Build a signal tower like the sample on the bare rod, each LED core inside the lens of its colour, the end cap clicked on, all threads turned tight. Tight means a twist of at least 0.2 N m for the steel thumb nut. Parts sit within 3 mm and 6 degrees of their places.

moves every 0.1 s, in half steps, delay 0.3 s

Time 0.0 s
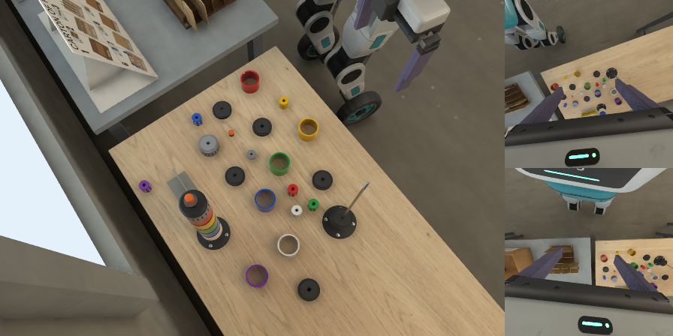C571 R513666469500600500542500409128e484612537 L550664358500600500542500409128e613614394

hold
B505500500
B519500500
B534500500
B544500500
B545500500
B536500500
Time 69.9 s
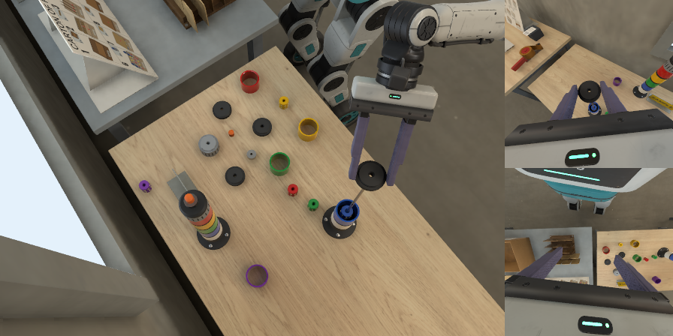C571 R496666461500600500542500409128e467612529 L547686307487571431402500519056e620665383

L500512500
L500522500
L500526500
L500526502e505510505
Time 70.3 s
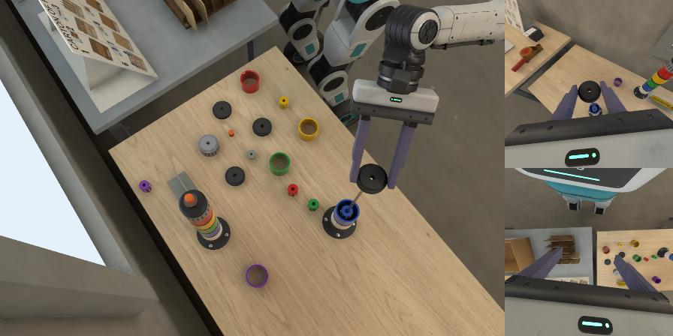C571 R496666461500600500542500409128e467612529 L546687307487571431402500519056e620665383

L500542502500502500500
L498560500
L500578500
L500588500
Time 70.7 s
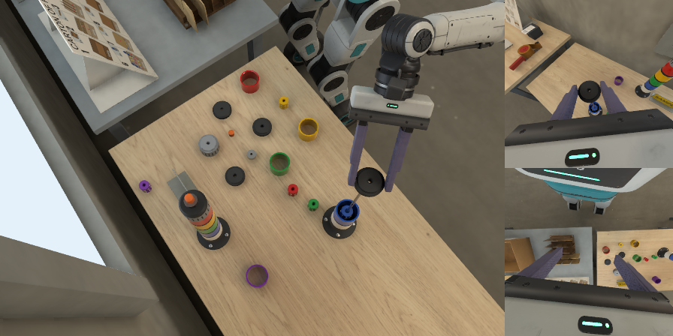C571 R496666461500600500542500409128e467612529 L546693307487571430402500519056e621666383

L500592500
L500592500e498504500
L500592500
L500592500
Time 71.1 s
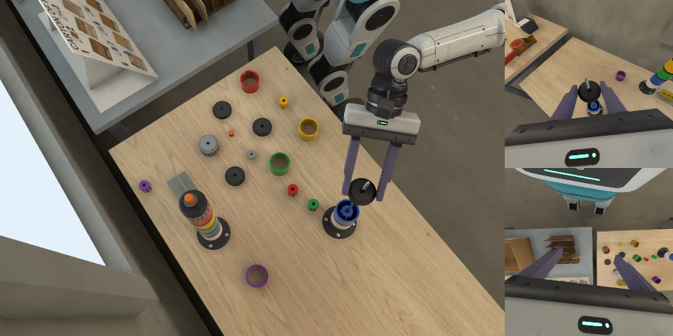C571 R496666461500600500542500409128e467612529 L546713307487571430402500519056e623665386

L500592502
L500588502
L500574500
L500556500
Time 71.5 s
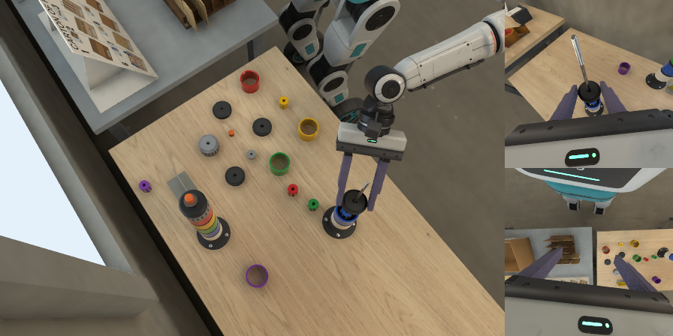C571 R496666461500600500542500409128e467612529 L546733307487570430402500519056e621665384

L500536502
L500520502500500500519
L500510500
hold
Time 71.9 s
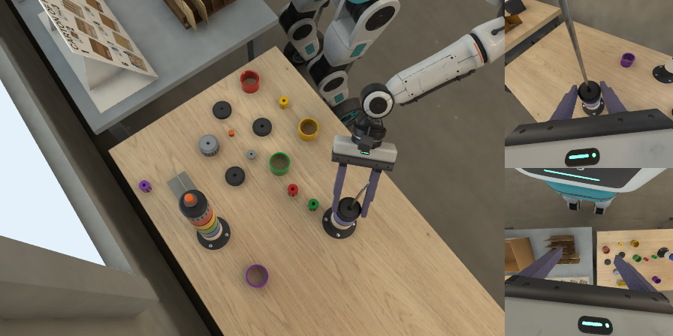C571 R496666461500600500542500409128e467612529 L546746307487570430402500519056e617665381

hold
hold
hold
hold
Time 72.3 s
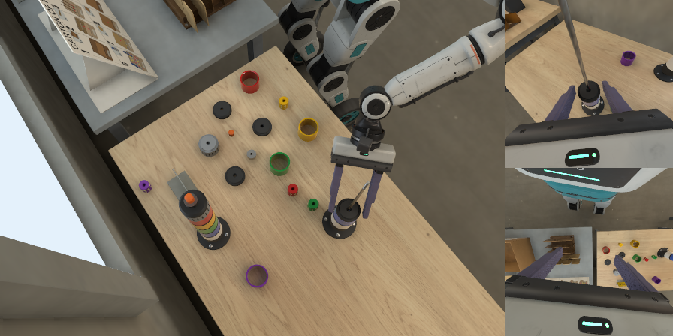C571 R496666461500600500542500409128e467612529 L546747307487570430402500519075e616664380

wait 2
L504494521e514508511
L509488547500498500476
L512482570500494500500
L508482581500488500500
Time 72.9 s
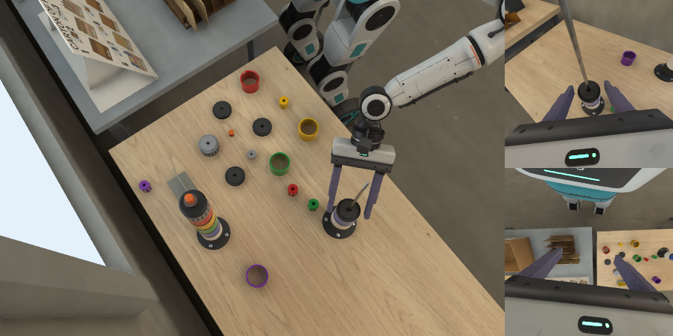C571 R496666461500600500542500409128e467612529 L546747307487570430402500519075e618665381

L486498569502478500500
L462518545502468500500e407484434
L448530524500462500500
L448536514500462498500
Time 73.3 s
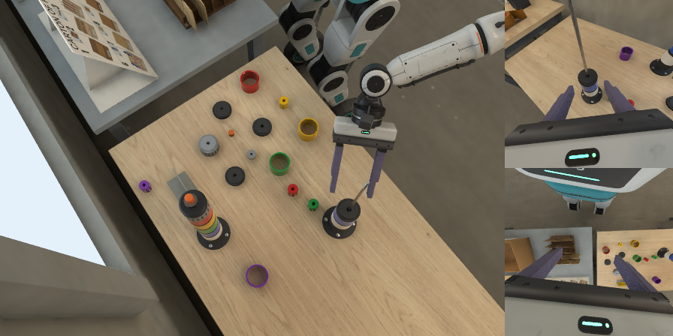C571 R496666461500600500542500409128e467612529 L548744323491570430401500512063e619665382

L453534502500462498500
L458538493502462500500
L462544484502462500500
L470548479500462500500
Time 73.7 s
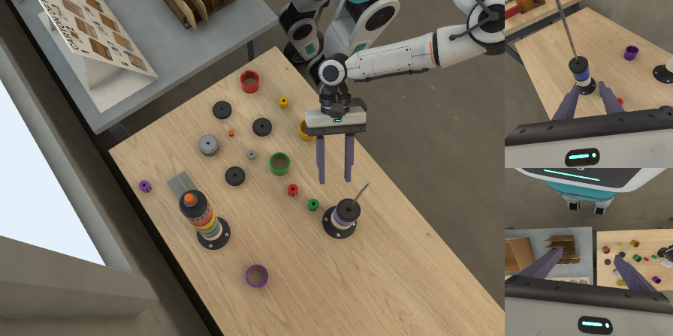C571 R496666461500600500542500409128e467612529 L538750327511570430401500485051e591664369

L476554479500466500500
L484556480500468502500
L493546486500476502500
L500532492500486500500
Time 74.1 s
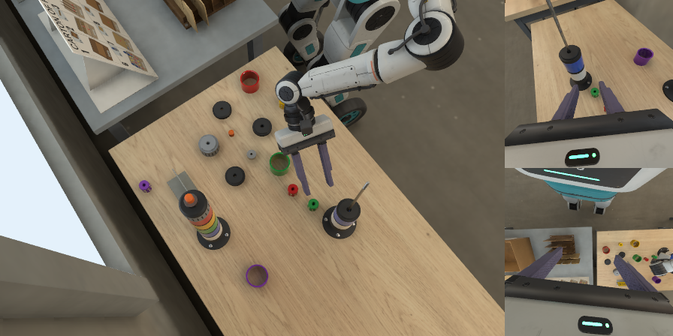C571 R496666461500600500542500409128e467612529 L531759324528570435408500460051e572666367

L503516495500494500500
hold
hold
hold
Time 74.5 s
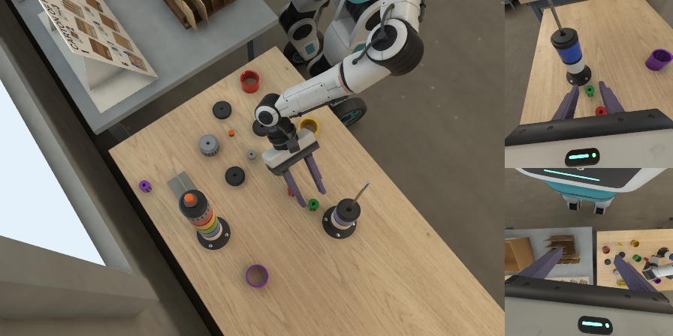C571 R496666461500600500542500409128e467612529 L529769321541570442418500443051e558673369

hold
L504512493
L509524488
L511536486
L511542488
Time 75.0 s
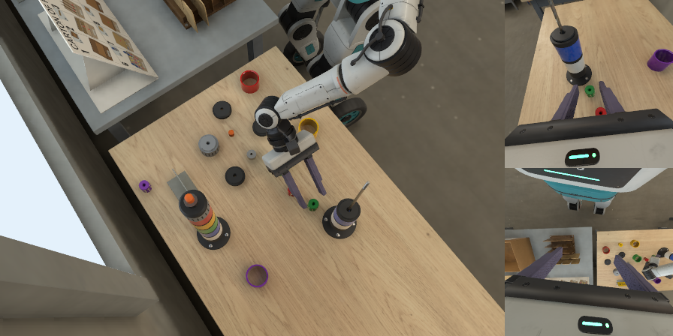C571 R496666461500600500542500409128e467612529 L529770321540571442418500443051e559674369

L506536493
L502524498500500502472
L500514500
hold
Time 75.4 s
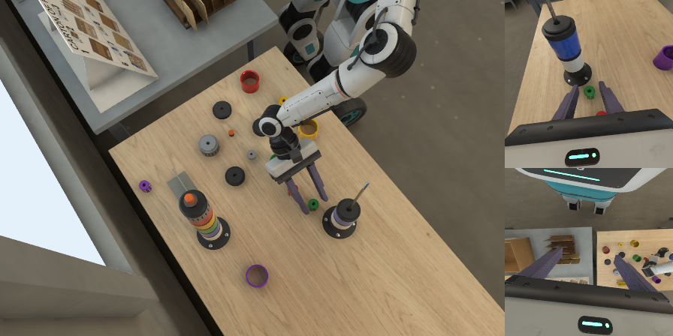C571 R496666461500600500542500409128e467612529 L531778318540570442418500443051e556678370

L498502500
hold
hold
hold
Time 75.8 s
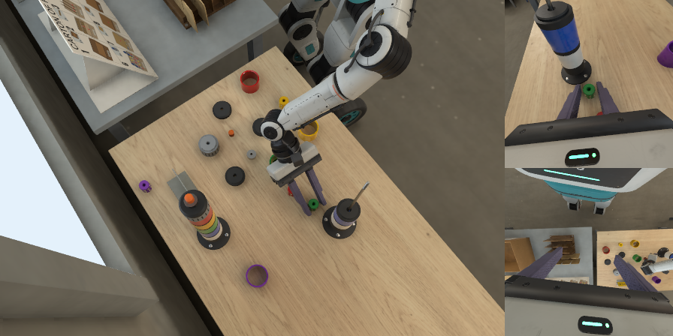C571 R496666461500600500542500409128e467612529 L531780318540571441418499443028e556679370

hold
L500480500
L500456500
L500428500500504500500e534454485
L498410502500510498500e544444485
L497400504500512498500
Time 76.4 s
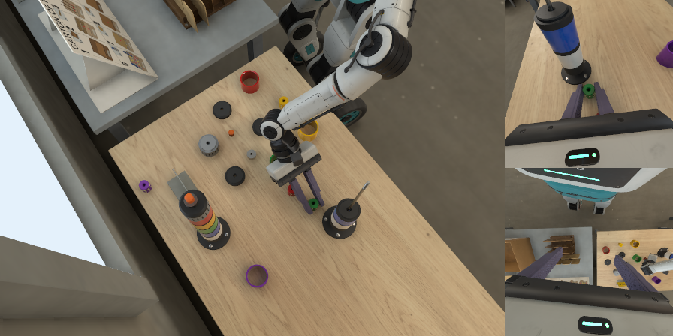C571 R496666461500600500542500409128e467612529 L531777318540571441417500444028e558677369

L495396503500514500500
L496396501500514500500
L498396502500514498500
L498398500498516498500
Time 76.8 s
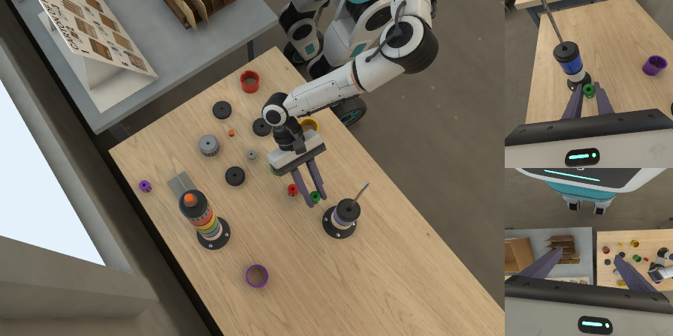C571 R496666461500600500542500409128e467612529 L531760318536571439414500449028e566668367

L498398498498516500500
L500396498500516500500
L500396498500516498500
L503398496498516498500
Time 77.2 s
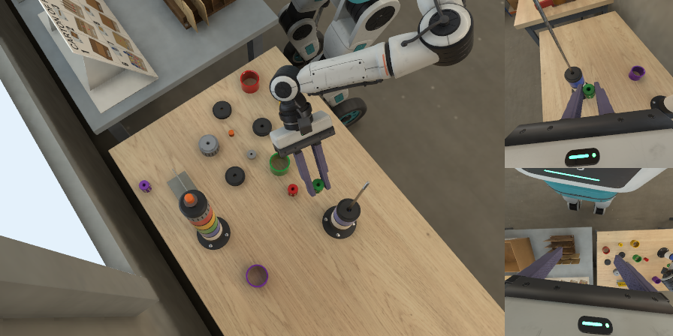C571 R496666461500600500542500409128e467612529 L530735319527571435408500461028e583660367

L505398495498516500500
L510400490500516500500
L517402485500516500500
L530408475500516500500
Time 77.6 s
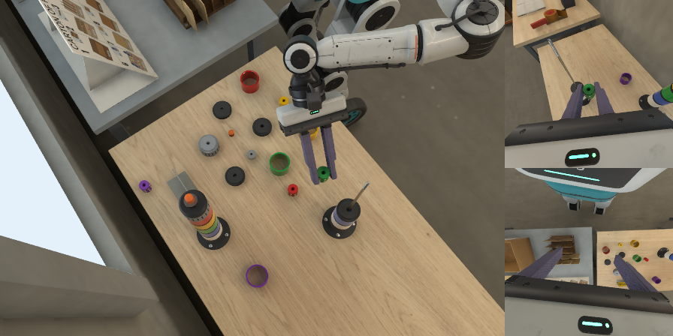C571 R496666461500600500542500409128e467612529 L530712318519571432404500473028e594659369

L544420466498514498500
L555446462498512498500
L557470463498510500500
Re500500498 L547488469500508500500e535526517
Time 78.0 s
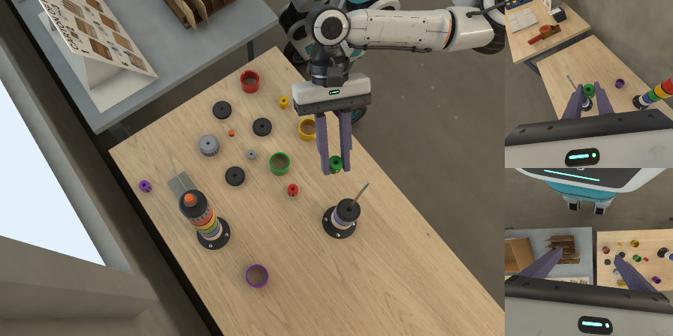C571 R496666461500600500542500409128e467612529 L535691314510571430401500486028e602660372

L531498480500504500500
L514502491
L505502497498500500500
hold
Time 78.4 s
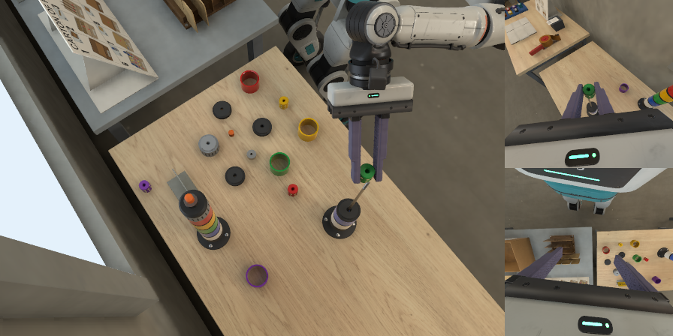C571 R496666461500600500542500409128e467612529 L546685307505571430400500493028e610665376

hold
L498512500
L498524500
L500530500
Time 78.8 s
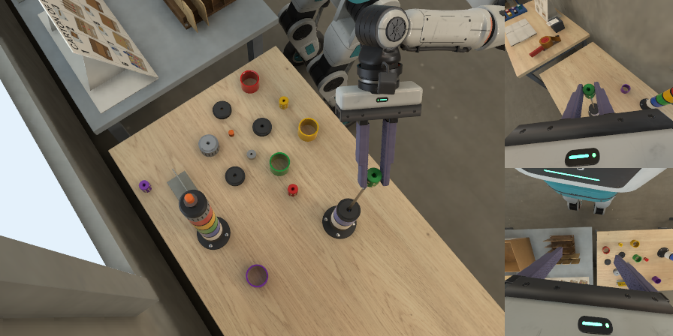C571 R496666461500600500542500409128e467612529 L547686306505570429400500493028e610665376

L500532500
L500552500
L500574500
L500590500
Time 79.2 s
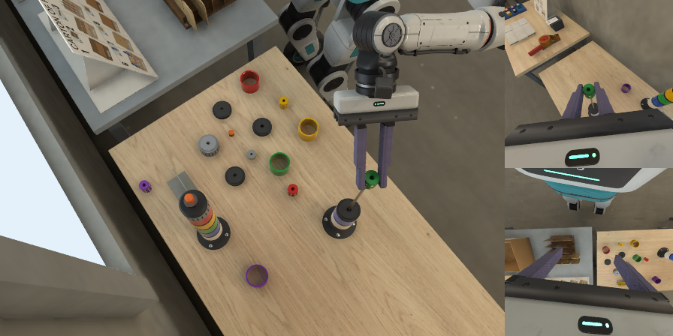C571 R496666461500600500542500409128e467612529 L547691306505570429400500493028e612666377

L500596500e511510508
L500600500
L498600500
L500600502
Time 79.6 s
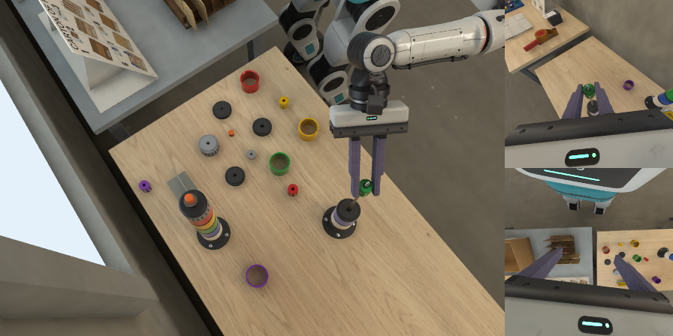C571 R496666461500600500542500409128e467612529 L547705306505570429400500493028e614666379

L500596502
L500582500
L500564500
L500542500
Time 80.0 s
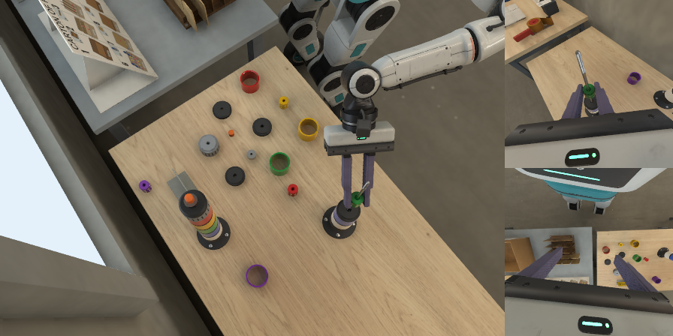C571 R496666461500600500542500409128e467612529 L547729306505570429400500493028e612666378

L500524500502500500519
L500512502
hold
hold
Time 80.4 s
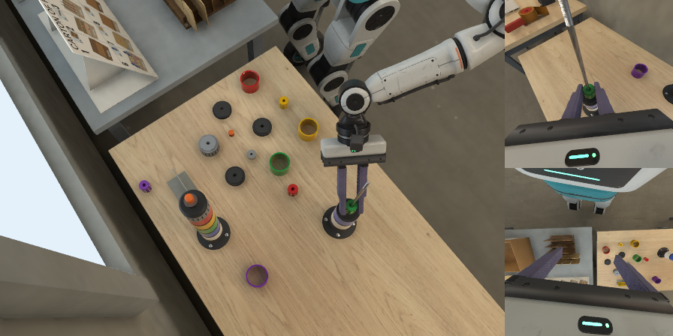C571 R496666461500600500542500409128e467612529 L547741306505570429400500493028e609665376

L500502500
hold
hold
hold
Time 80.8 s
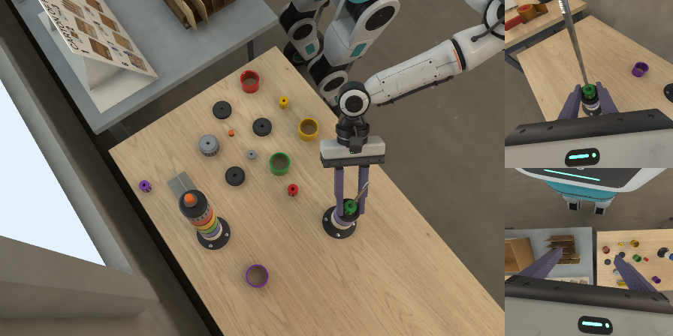C571 R496666461500600500542500409128e467612529 L547743307505571430400500493047e609665376

L498494520
L497488542500500500532
L494482568500502500500
L486480587
L469494592500506500500
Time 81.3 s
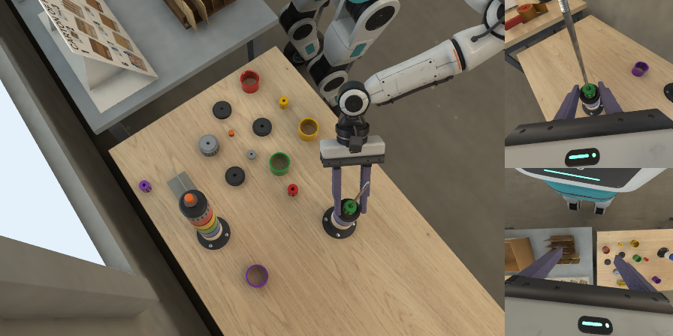C571 R496666461500600500542500409128e467612529 L547742309505571430400500493047e610665376

L450514584500510500500
L434532572500512498500
L426542562500512498500
L423548558500514500500e405502468
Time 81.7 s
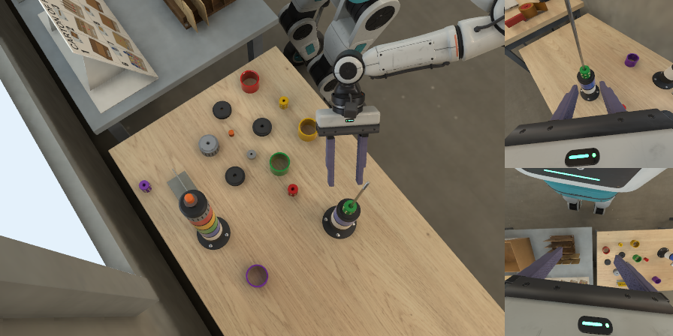C571 R496666461500600500542500409128e467612529 L542740328502571429400499497076e609664375

L422550553500514500500e405510474
L420552549502514500500
L423554547502514500500
L435558536500512500500
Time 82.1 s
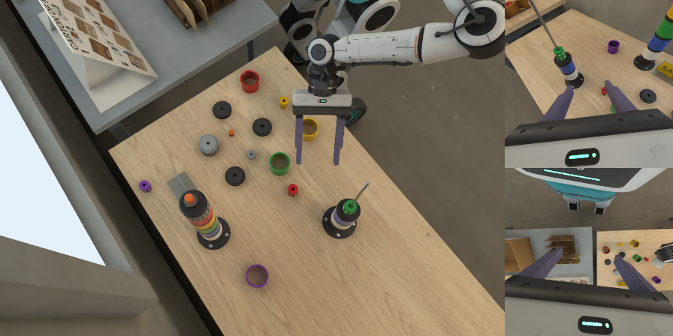C571 R496666461500600500542500409128e467612529 L528748340497570429400500505079e593663369

L450560522500510500500
L472550508502508500500
L488534498
L496516497
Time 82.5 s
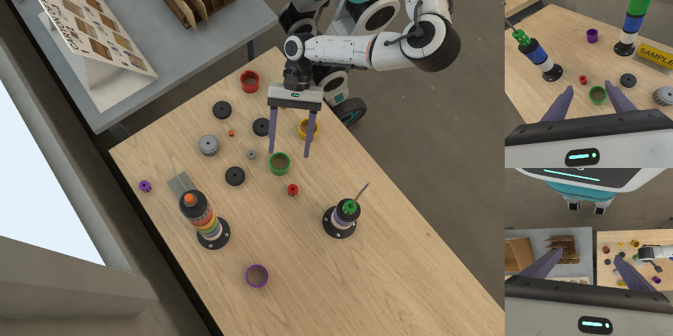C571 R496666461500600500542500409128e467612529 L511761350489570430401501515079e568670367

L498504500
hold
hold
hold
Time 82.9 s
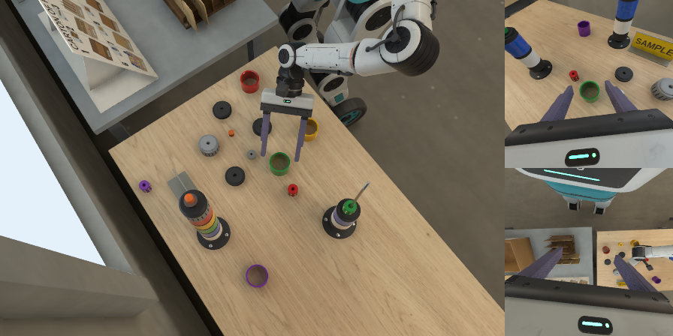C571 R496666461500600500542500409128e467612529 L508768350488571430402500518079e566672367

hold
L500514492
L499530485
L499542484
L499546485e483516505
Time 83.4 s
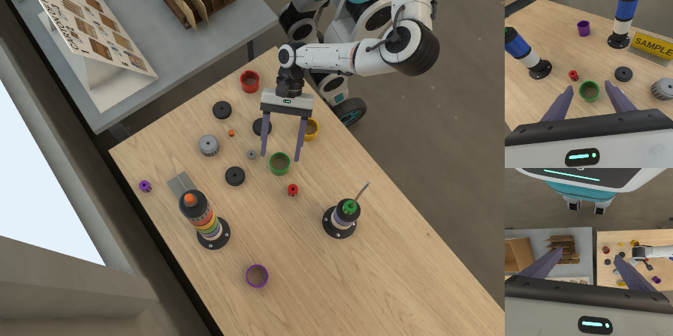C571 R496666461500600500542500409128e467612529 L508769349487571431402500518079e566672368

L500538492e481510504
L501526496500502500474
L500514500
L500506500
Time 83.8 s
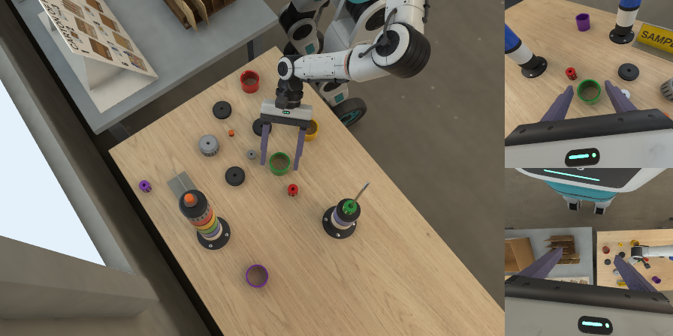C571 R496666461500600500542500409128e467612529 L508777346488571431402500518079e563675368

L500502500
hold
hold
hold
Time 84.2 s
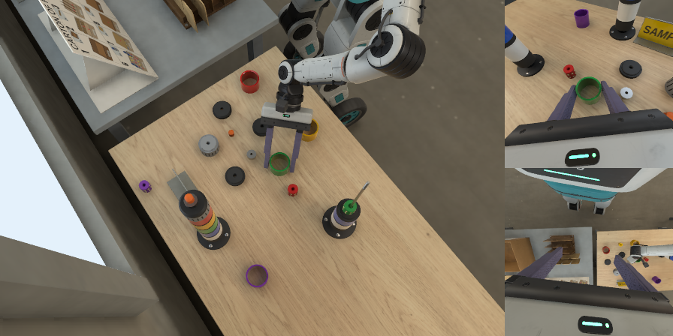C571 R496666461500600500542500409128e467612529 L507780346487571431402500519055e561677369

hold
L500480500
L500456500
L503428495
L508410489500504500500
L516402483500506500500
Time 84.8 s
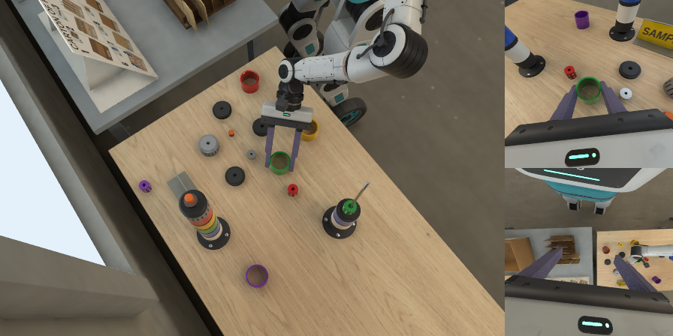C571 R496666461500600500542500409128e467612529 L508777346487571431402500519055e562676369

L521402476500506500500
L524404472498506500500
L526406471498508500500
L528406471500508500500
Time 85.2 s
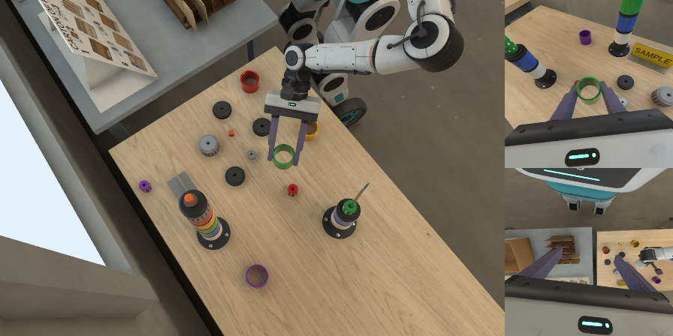C571 R496666461500600500542500409128e467612529 L511755343484571432403500522055e580666367

L529406469500506500500
L529406469498506500500
L529406469498508500500e570510535
L529406469500508500500e563518533
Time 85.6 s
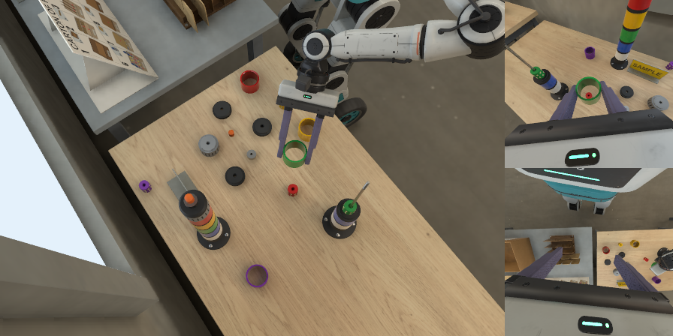C571 R496666461500600500542500409128e467612529 L516736337481571433404500527055e596663370

L529406469500508500500
L531408468498508500500
L534410466498508500500
L534410464500506500500
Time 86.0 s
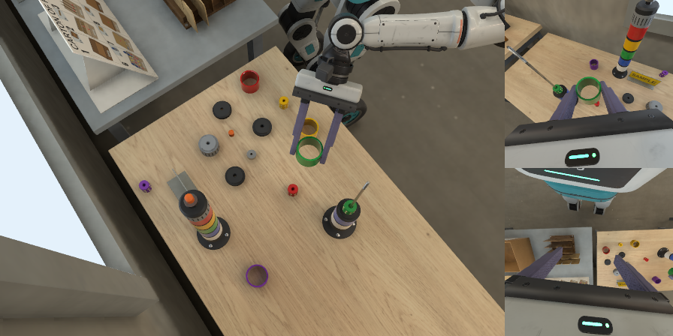C571 R496666461500600500542500409128e467612529 L523713330476571434406500534055e614665379

L537414461500506500500e512514511
L544422454498506500500e507516507
L550436447498506500500
L554464444500506500500
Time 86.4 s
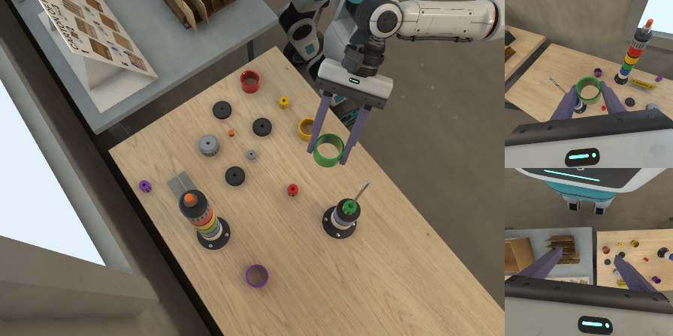C571 R496666461500600500542500409128e467612529 L531694322472571435408499539055e619668382

L553486443498504500500
L542502456498502500500
L526506473498502500500
L513504486
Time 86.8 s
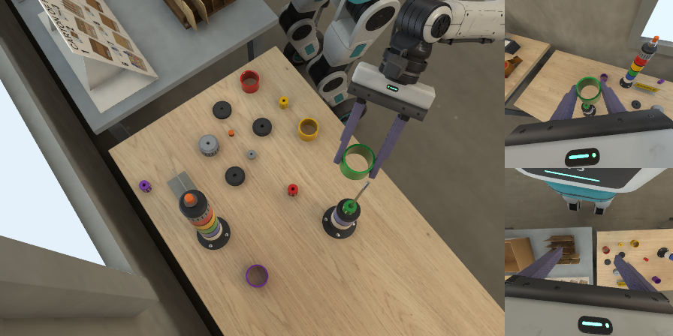C571 R496666461500600500542500409128e467613529 L542685310469571436410499543055e622670385

hold
hold
hold
L500522502
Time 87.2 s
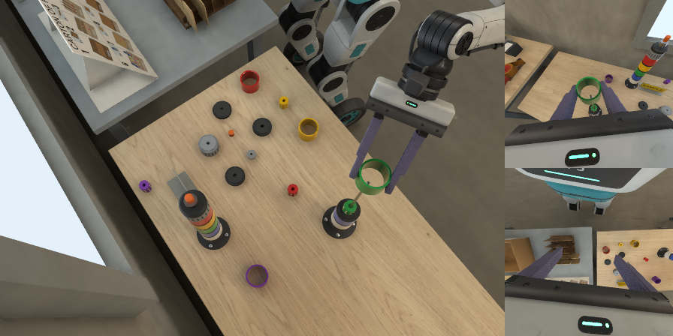C571 R496666461500600500542500409128e467613529 L546685306469570436410500544055e624670386

L500548502e510512512
L500574500e513518517
L500592500
L500600502
L500598502
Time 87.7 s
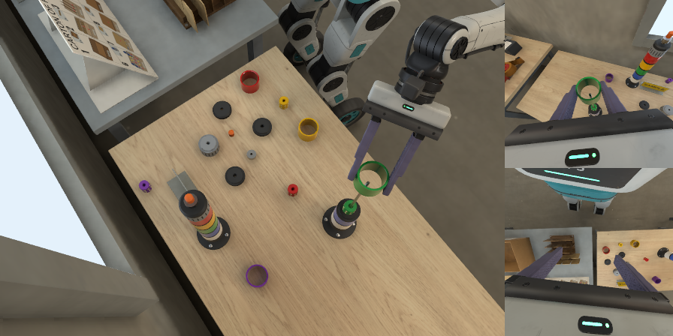C571 R496666461500600500542500409128e467612529 L545690307469571436410500544055e625671388

L500598500e508506510
L500600500e501510504
L500598500e498506500
L500594502e493506494
